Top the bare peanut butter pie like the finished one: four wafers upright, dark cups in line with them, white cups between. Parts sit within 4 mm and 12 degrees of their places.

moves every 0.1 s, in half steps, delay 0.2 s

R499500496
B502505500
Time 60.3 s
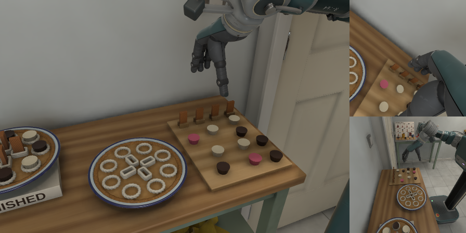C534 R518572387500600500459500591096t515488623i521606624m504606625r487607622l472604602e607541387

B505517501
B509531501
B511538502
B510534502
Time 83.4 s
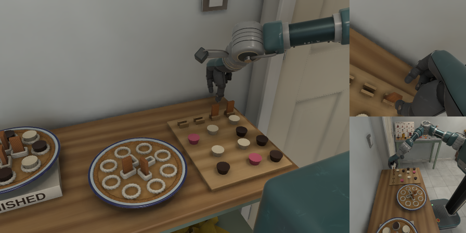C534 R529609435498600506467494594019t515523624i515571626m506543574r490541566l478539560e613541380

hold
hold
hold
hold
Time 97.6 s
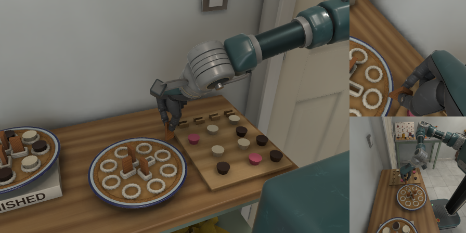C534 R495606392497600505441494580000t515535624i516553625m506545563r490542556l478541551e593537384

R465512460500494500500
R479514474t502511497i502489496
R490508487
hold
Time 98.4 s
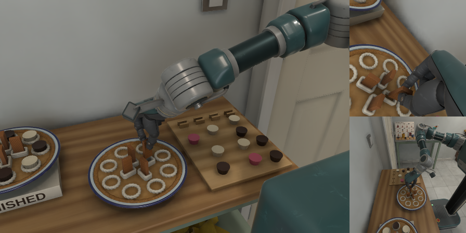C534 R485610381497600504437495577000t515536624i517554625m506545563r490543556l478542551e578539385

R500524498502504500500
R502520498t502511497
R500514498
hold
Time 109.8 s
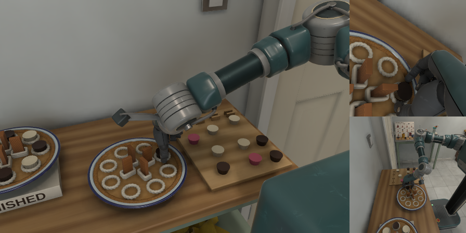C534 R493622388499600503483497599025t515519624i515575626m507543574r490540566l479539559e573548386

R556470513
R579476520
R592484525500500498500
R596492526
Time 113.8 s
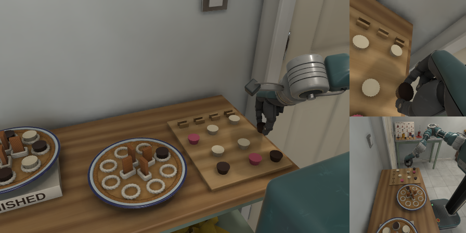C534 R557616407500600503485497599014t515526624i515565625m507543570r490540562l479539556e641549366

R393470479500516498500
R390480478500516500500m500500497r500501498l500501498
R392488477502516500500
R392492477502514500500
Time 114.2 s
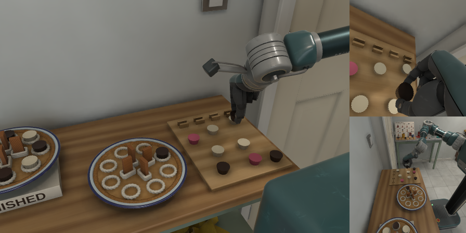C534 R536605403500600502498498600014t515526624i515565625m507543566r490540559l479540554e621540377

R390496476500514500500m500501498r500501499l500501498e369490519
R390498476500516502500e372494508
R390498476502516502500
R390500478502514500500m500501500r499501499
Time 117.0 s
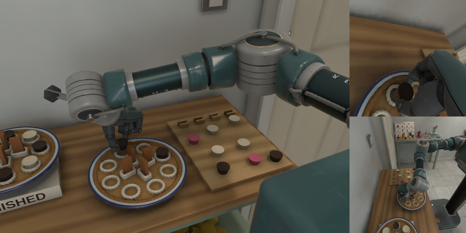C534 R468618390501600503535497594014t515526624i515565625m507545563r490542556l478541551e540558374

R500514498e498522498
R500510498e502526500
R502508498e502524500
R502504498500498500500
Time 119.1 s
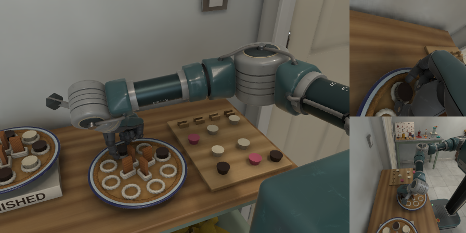C534 R468622390501600503535497594023t515520624i515573625m506543572r490540563l478540557e541564374

hold
R500494498t500497500i500503500
R500470498t500494500i500506500m500500501l501499501
R502444498i500505500
R516426498
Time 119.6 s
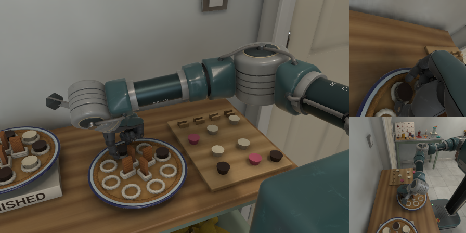C534 R468622390501600503535497594024t515520624i515574625m506543574r490540566l478540559e541564374

R534422498e528448517
R562440498e556432525
R589464501e574420527
R601482501e584436526
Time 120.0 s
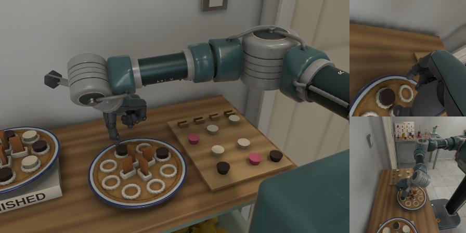C534 R471608390501600503535497594031t515515624i515579625m506543574r490540566l479539560e544555377

R603492499e589448521
R603498499e588442511
R603498499e587446505
R601498499e589468505
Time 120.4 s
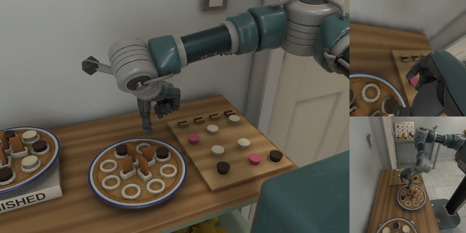C534 R492603391501600503534497594032t515515624i515579625m506543574r490540566l479539560e562540382

R601500499
R601502499
R601502499
R601504499
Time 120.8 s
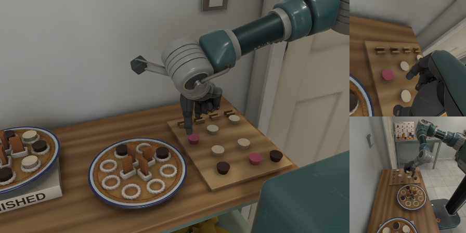C534 R515602391501600503534497594032t515515624i515579625m506543574r490540566l479539560e583532383

R599508500
R599516500
R597522500
R595532498
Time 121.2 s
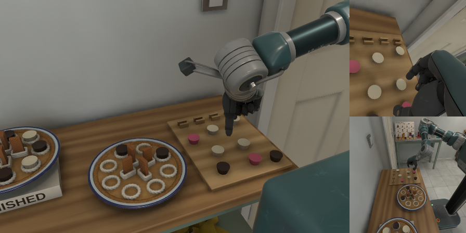C534 R537604391501600503535497594032t515515624i515579625m506543574r490540566l479539560e606534381

R586542497
R566552498
R544554498
R522546499
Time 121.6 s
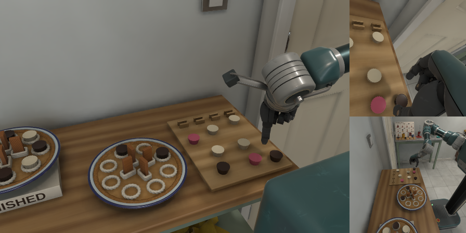C534 R558611392501600503535497594032t515515624i515579625m506543574r490540566l479539560e627541374

R508534497
R502516498
R500504498
hold
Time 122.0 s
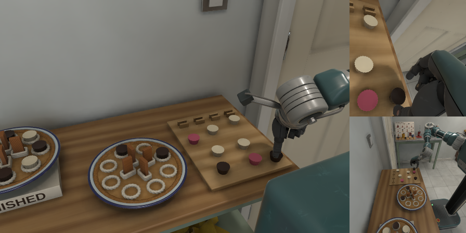C534 R564621392501600503535497594032t515515624i515579625m506543574r490540566l479539560e633547372

hold
R499508496498502500500t500506500i500495500
R501518494
R501522494i500495500
R501520496t500504500i500495500
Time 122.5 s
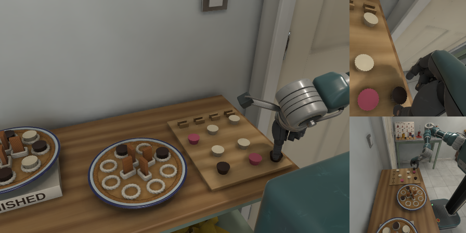C534 R564622392501600503535497594030t515516624i515578625m506543574r490540566l479539560e633547372

R499514496i500495500
R498508496t500503500i500495500
R498502498t500503500i500495500
Rt500504500i500495500
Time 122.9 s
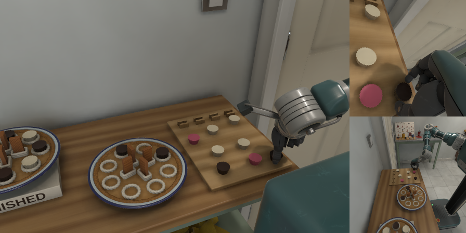C534 R565626391501600502535498593021t515522624i515572626m506543574r490540566l479539560e632549373

Ri500495500
Rt500499500i500498500
R500496498t500504499i500495498m500500499r500500499l500500499
R500484498t501509498i501491497m500500497r500500497l500500498
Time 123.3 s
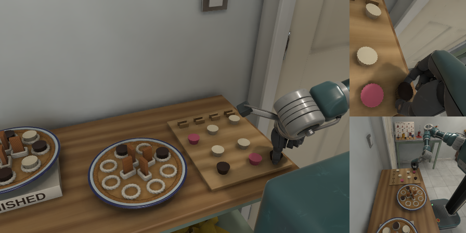C534 R564627391501600502535498593016t515524624i515567626m506543574r490540566l479539560e632550373

R495470495t501512497i501490497l501500497
R476460487m500500497r500500497
R451458480m500500497r500500497l501501497
R422466470i501490498m500500497r500500497
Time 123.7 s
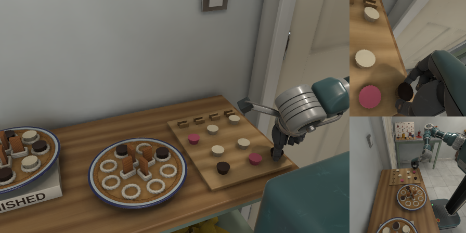C534 R564624391501600502536498593014t515525624i515565625m506544572r490540564l479539558e632548372

R402478462t501510498m500500497r500500497l500500498e385476547
R394486457m500500497r500500497l500500498
R394490457
R396496457m500500497r500501498l500501498e369484519
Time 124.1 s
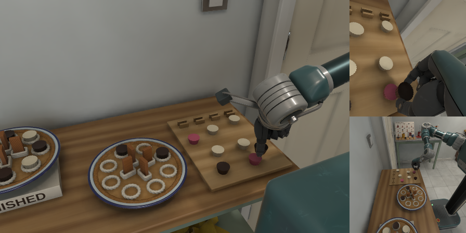C534 R549617386501600502535497594014t515526624i515566625m506544568r490540560l479540555e615543380

R396498457e368474505
R396498457e368470491
R396500457m500501498r500501499l500501499e377474481
R396500459e386488476
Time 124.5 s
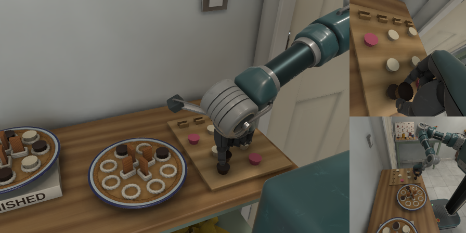C534 R529616378501600502535497593014t515526624i515565625m506544565r490540558l479540552e585539385

R398502458502498502500e396508475
R408504461r499501499l500501499
R423506467
R445506477
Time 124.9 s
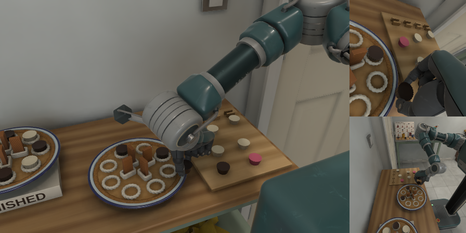C534 R504616368501600503535497594014t515526624i515565625m506545563r490541557l478541551e559537380

R466506484
R485504492
hold
hold
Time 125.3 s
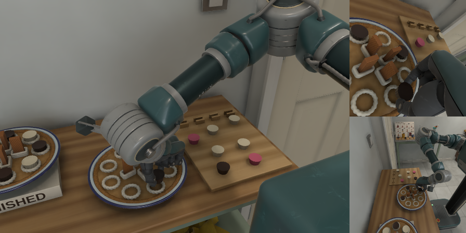C534 R491617363501600503535497594014t515526624i515565625m506545563r490542556l478542551e547540376

hold
hold
R500506498
R502514500
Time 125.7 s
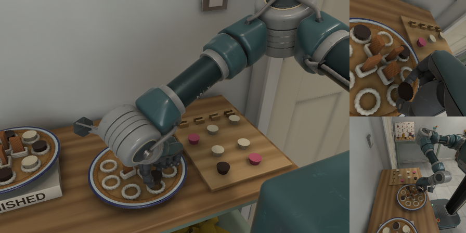C534 R491618363501600503535497594014t515526624i515565625m506545563r490542556l478542551e547540376

R502516500
R502516498
R499512496
R500508498
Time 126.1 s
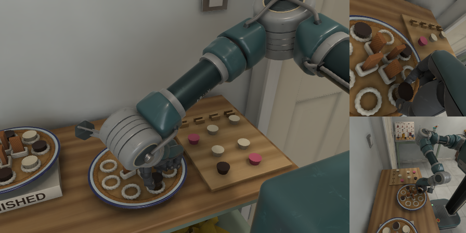C534 R491620363501600503535497594014t515526624i515565625m506545563r490542556l478542551e546541376

hold
hold
R500500498
hold
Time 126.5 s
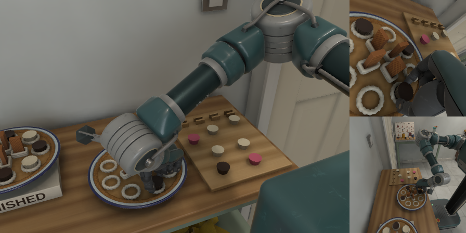C534 R491622363501600503535497594014t515526624i515565625m506545563r490542556l478542551e546542376

Rt500508499i501492498r500501500
Rt500503500i500497500
Rt500499500i500501500r500499500
Rt500499500i500501500r500499500
Rt500498500i500501500
Rt500497500i500502500
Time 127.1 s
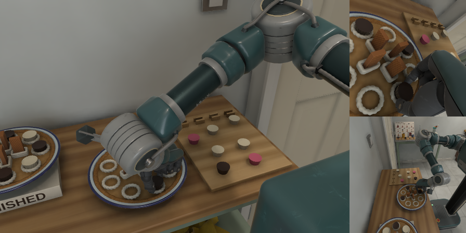C534 R491622363501600503535497594016t515525624i515567626m506545563r490542556l478542551e546542376

Rt500495500i500504500
hold
Rt500499500i500504500m500499504r500500503l500498503
Rm500499507r500499503l500499503
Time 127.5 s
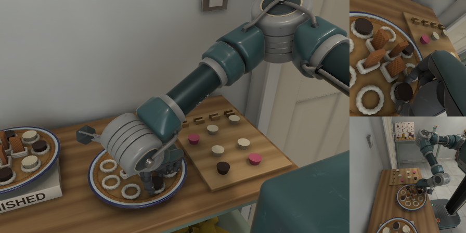C534 R491622363501600503535497594019t515522624i515569626m506545563r490542556l478542551e546543376

Rm500498507r500499507l501498506
Rm500500506l501499503
Rm500500504
Rr500500502l500500502
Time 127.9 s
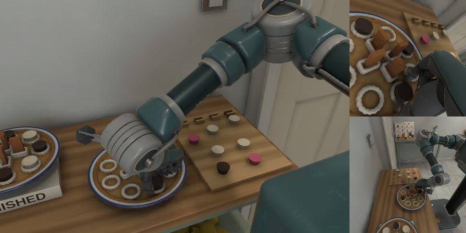C534 R491622363501600503535497594023t515520624i515573626m506543569r490541560l478540554e546543376

Rm500501502r500500502
R500498498t500497500i500502499r500500502
R500486498t500494500i500506499l500500502
R502472500500500498500i500505500
R515464504499494496500l501500501
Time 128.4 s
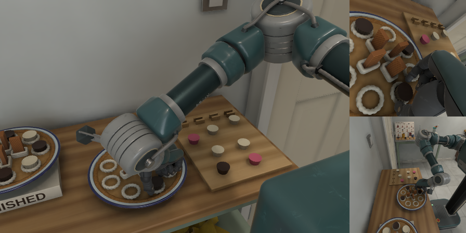C534 R491622363501600503535497594024t515520624i515574625m506544574r490541565l478540558e546542376

R534464512499484494500
R558472525499476490500
R577482535498472488500
R585490538498472488500
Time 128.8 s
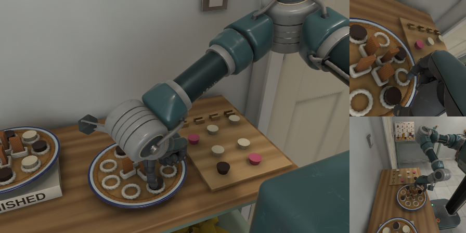C534 R493616364503600503531496595032t515515624i515579625m506544574r490541566l479540559e551537377

R585496538498470488500
R585506536498470486500
R581512534498472486500
R568522528501474490500
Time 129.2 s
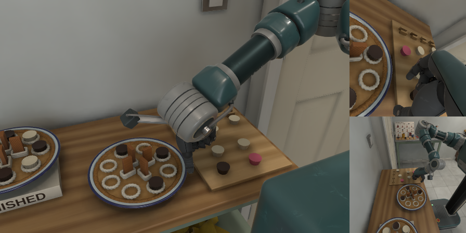C534 R512613373511599503508496600032t515515624i515579625m506544574r490541566l479540559e571532382

R551532522501478492500
R530534512499484492500
R512528502499490494500
R502516500
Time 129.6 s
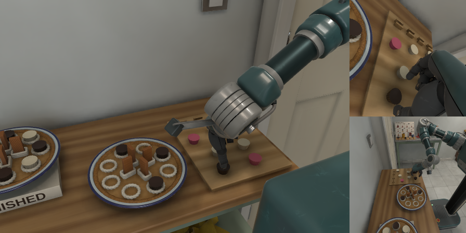C534 R528618380518598506488496599032t515515624i515579625m506544574r490541566l479540559e588532383

hold
hold
R499498496
hold
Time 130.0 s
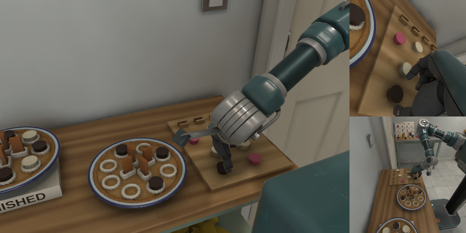C534 R529622380520598506483497599032t515515624i515579625m506544574r490541566l479540559e589534384

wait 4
R498510496t500506500i500495500
R497520494
R499524496502498500500i500495500
R500520498t500504500i500495500
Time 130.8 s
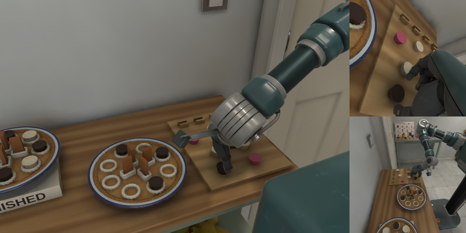C534 R529623380520598506483497599028t515517624i515577626m506544574r490541566l479540559e589535384

R499514496500500500500t500503500i500494500
R499508496t500503500i500494500
Rt500503500i500494500
Rt500504500i500494500
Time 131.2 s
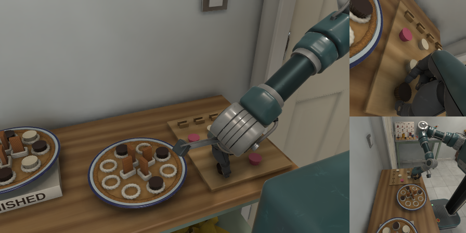C534 R529627380520598507483497598020t515522624i515570626m506544574r490541566l479540559e587538385

Rt500504500i500494500
Rt500502500i500496499
R498496498t501506499i501493498m500500498r500500498l500500499
R498486498t501511497i502489496m500500497r500500497l500500497
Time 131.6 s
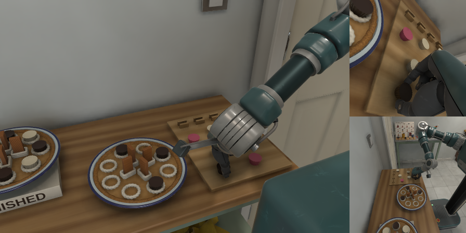C534 R529627380520598507483497598016t515524625i515566626m506544574r490541566l479540559e587538385

R498470498500498500500t501512497m500500497
R493448495500496500500t501513497i502489497m500500497r500500497l501500498
R485430492500492500500m500500497r500500497l501501498
R464420488500490500500m500500497l501501498e498446482
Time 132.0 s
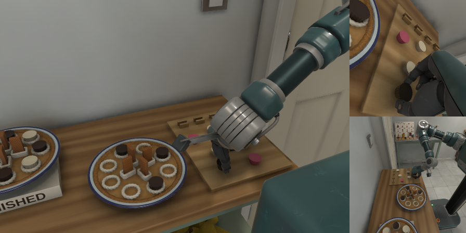C534 R529623380520598507482497598015t515525624i515564625m506544571r490540563l479540557e588536384

R444418485500490500500m500500497r500500497l500500498
R421432480500490500500i501488497m500500497l500500498
R406450476500488500500
R398468475500488500500m500500497r500501498l500501498
